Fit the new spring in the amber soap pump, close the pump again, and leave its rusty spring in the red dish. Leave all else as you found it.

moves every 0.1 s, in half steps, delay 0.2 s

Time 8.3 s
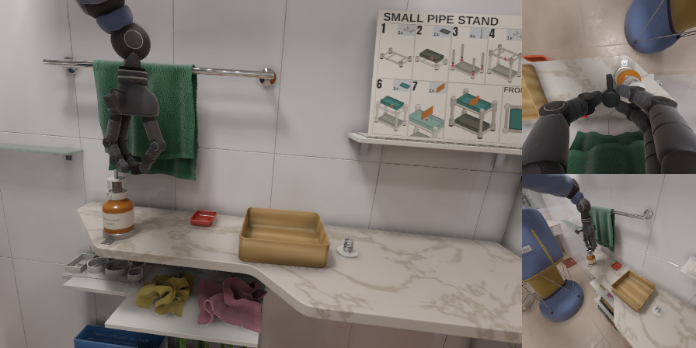C514 R431543411500600500403500523019t500479675i515520677m485521677e440425305

R564580488e537552499
R561582488e535552502
R553586490e535554505
R544586492e534556506
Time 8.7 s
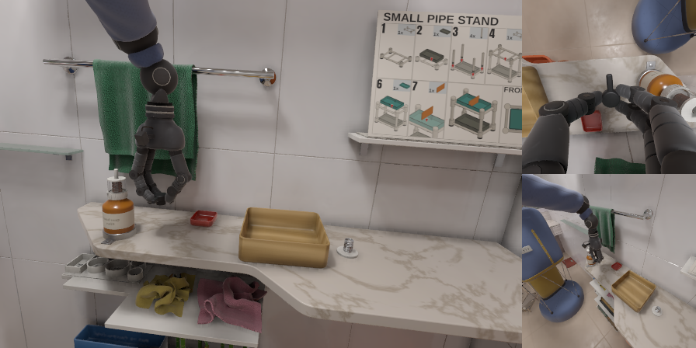C514 R446560408500600500403500523019t500479675i515520677m485521677e448435304

R527574496e528548509
R513556499
R502536501
R497524501
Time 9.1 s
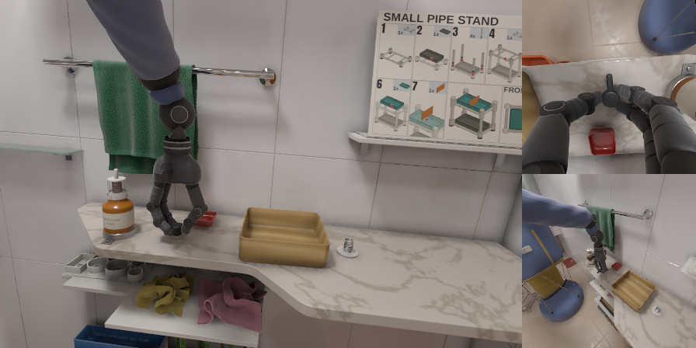C514 R455577406500600500403500523019t500479675i515520677m485521677e454445306

R497510501
hold
hold
Rt500522491i500482494m500481493
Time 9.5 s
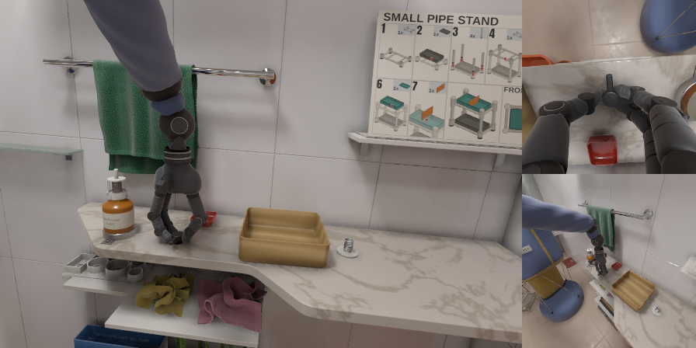C514 R455582406500600500403500523019t500479675i515520677m485521677e456449306

Rt500508497i500494498m500493498
Rt500499500i500501500m500501500
Rt500498500i500502500m500502500
Rt500497500i500503500m500503500
Rt500497500i500504500m500504500
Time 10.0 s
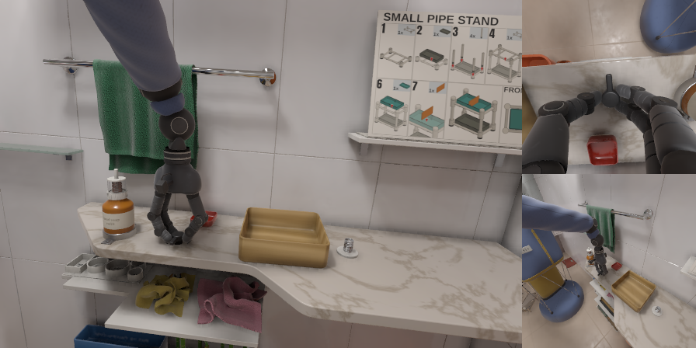C514 R455582406500600500403500523021t500478676i515521677m485521677e456449306

Rt500489500i500512500m500512500
Rt500489501i500511501m500511501
Rt500492501i500508501m500507501
hold
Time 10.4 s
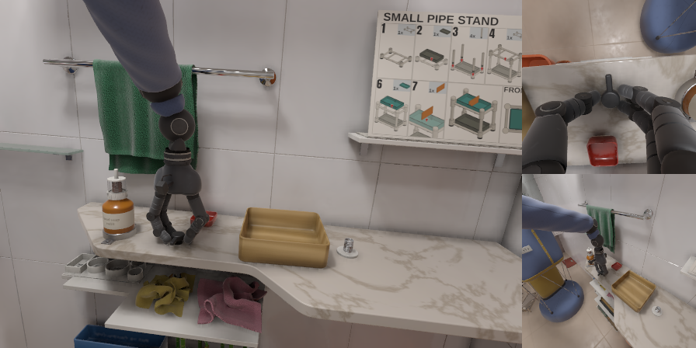C514 R455582406500600500403500523031t500473676i515526677m485527677e456449306

R498494503
R499478502
R497458501500504500500
R491438503500516500500
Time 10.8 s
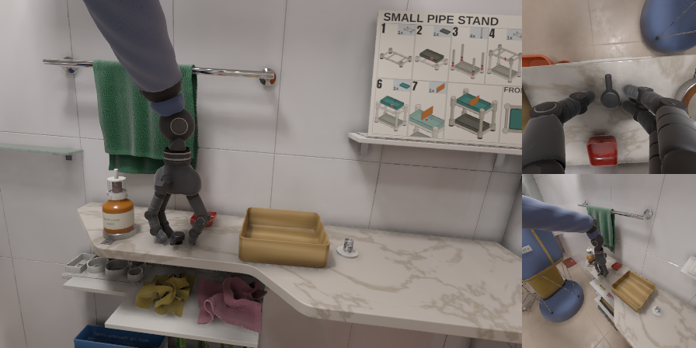C514 R455582406500600500403500523047t500465677i515534678m485534678e456449306

R482426505500530500500e481466492
R471424507499546502500
R461428507499558502500
R456436508500566500500
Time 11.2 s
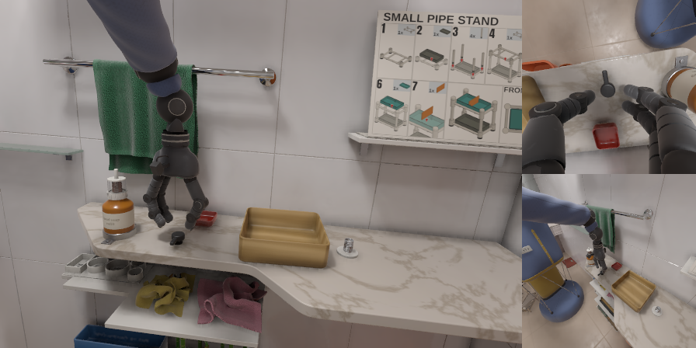C514 R453570407500600500406500534047t500465677i515534678m485534678e453443304

R451442508500570500500e492488502
R450448509499572502500e488484507
R448450513499574502500e473464511
R446454512499574502500e473466511
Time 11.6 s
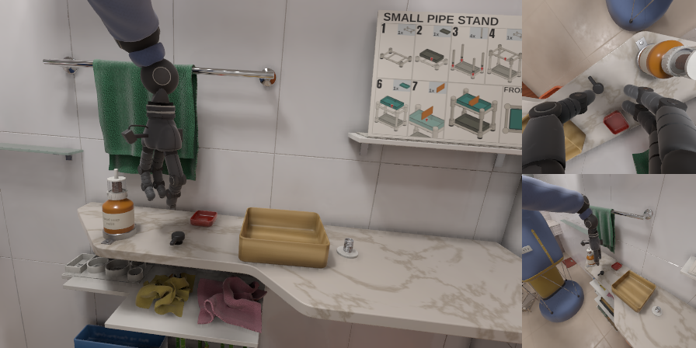C514 R444556408500600500432500573047t500465677i515534678m485534678e451439302

R442454511500574500500e485482507
R439458512500572500500e482476509
R435462514499570502500e471464514
R429468515501562503500e477476516
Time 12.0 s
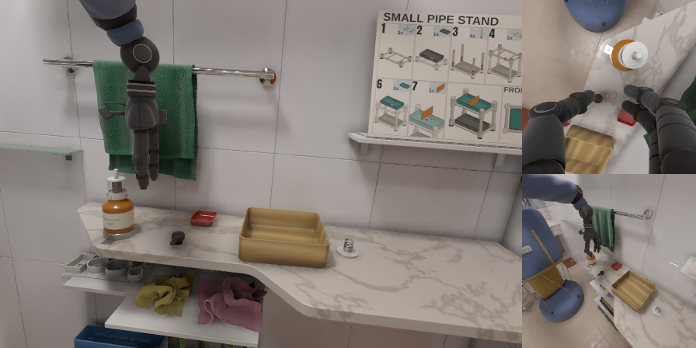C514 R433546410500600500480500598047t500465677i515534678m485534678e446432304

R432480514502552501500
R449506511500538500500
R469532506499522502500
R485552504499510502500
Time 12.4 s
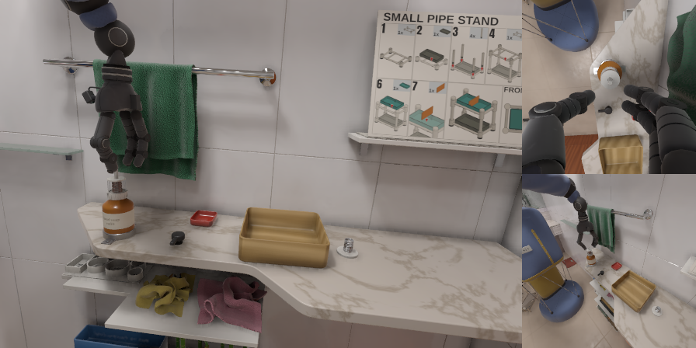C514 R419540413500600500527500596047t500465677i515534678m485534678e441427307

R494558501
R497548501
R497530501e512518503
R497514501e504506501
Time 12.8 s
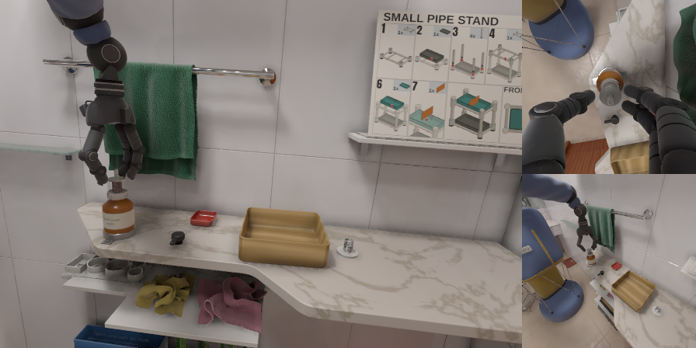C514 R415549413500600499537501593047t500465677i515534678m485534678e445434312

hold
hold
hold
Rt500509500i500492500m500491500
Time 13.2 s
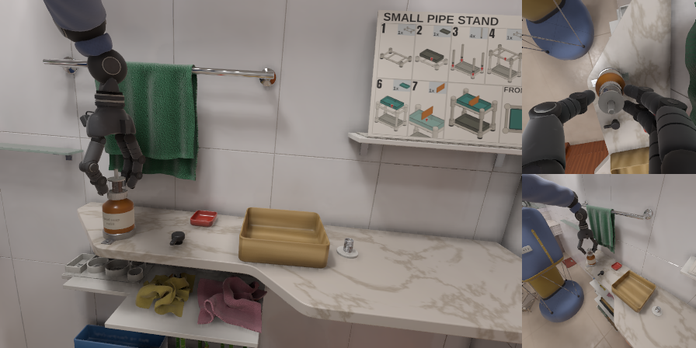C514 R415554413500600500536501593047t500465677i515534678m485534678e446436313

Rt500503499i500498499m500497499
Rt500514496i500489497m500489497
Rt500505500i500495500m500499500
Rt500503501i500497501m500501500
Rt500506499i500496500m500494499
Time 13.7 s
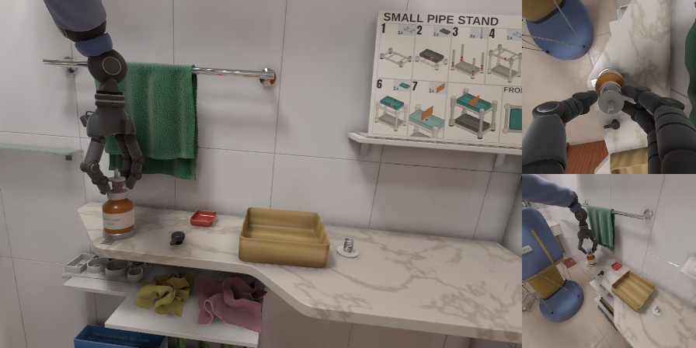C514 R415554413499600500536501593035t500472676i515529677m485529678e446436313

Rt500519492i500486495m500483495
Rt500526488i500480492m500477492
R498498503500486500500m500479493
R498498503500462500500t500527489i500478493m500477493
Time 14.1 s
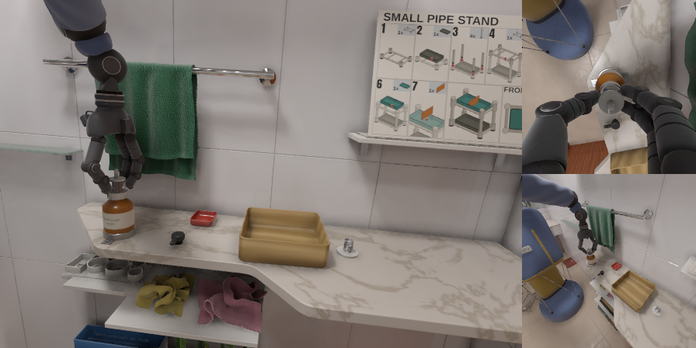C514 R415554413499600500536501593031t500474676i515527678m485528678e446436313

R501498503500436500500t500529487i500477492m500476492e489484498
R501496503500414500500t500530486i500476491m500475491
R499498504501402498500e480474501
R499498504500400500500
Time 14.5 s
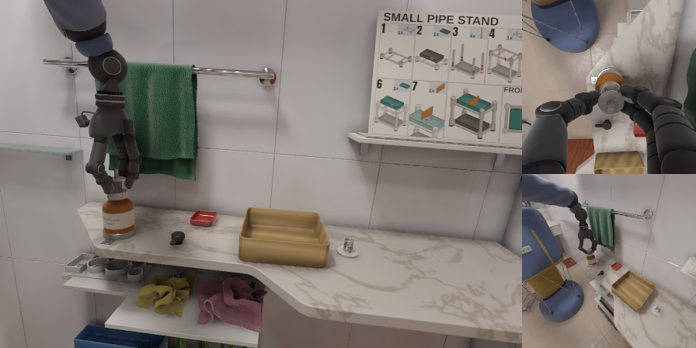C514 R415554413499600500512500599029t500475675i515526677m485526677e445434313

R499496504500398500500e476472503
R499498504500400500500
R497496505501400498500
R497496505500400500500e474472506
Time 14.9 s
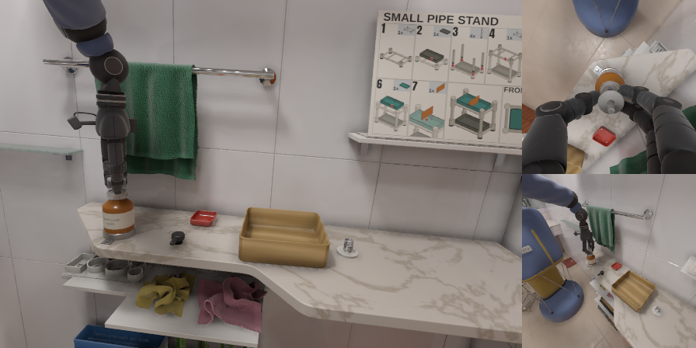C514 R416554413499600500443500582028t500475675i515526677m485526677e441428313

R497498505498400499500
R497496505499400497500e470470509
R497496505500400500500
R495498504500400500500e472474505
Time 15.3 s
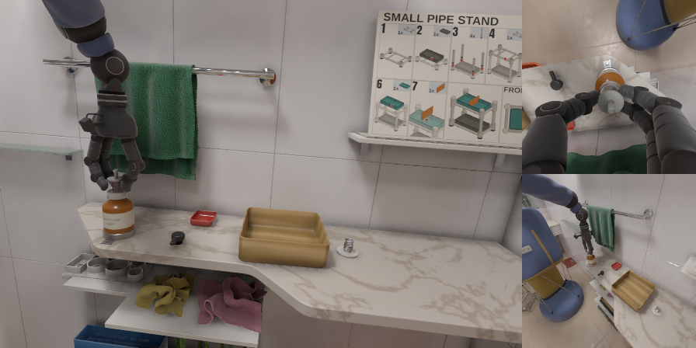C514 R416554414500600499403500523028t500475675i515526677m485526677e435422314

R495496504500400500500
R494496505500400500500e467472509
R495496504500402500500e467472509
R493496503501400498500
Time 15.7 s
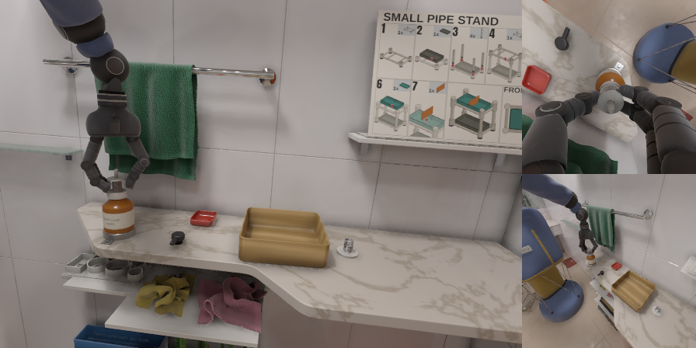C514 R416554414500600500413500451028t500475675i515526677m485526677e429416315

R493496503501400498500
R493496503500398500500e464474510
R493496503500398500500
R493496503501396498500
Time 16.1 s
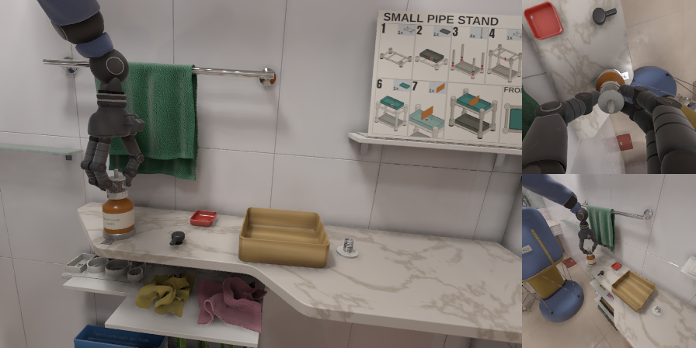C514 R416554415500600500468500405028t500475675i515526677m485526677e422410317

R494496501501396498500e460474509
R494496501500394500500
R494496501500396500500
R494496501500408500500e466480511
